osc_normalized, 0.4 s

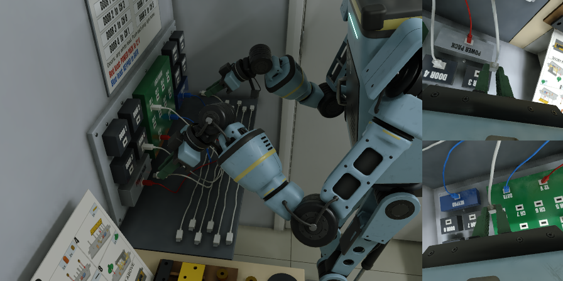R 497 -157 998, 80 -4 -60, 5 100 0, 15. L 543 253 996, 68 13 -73, -18 98 0, 15. Base. Camera 264 961 1630, 17 -79 -59, -98 -17 -5

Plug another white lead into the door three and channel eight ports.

[0.424, 0.049, -0.020, 0.002, 0.196, 0.048, 1.00, 0.181, -0.054, 0.006, 0.011, -0.041, -0.272, 1.00, 0.000, 0.000, 0.000]
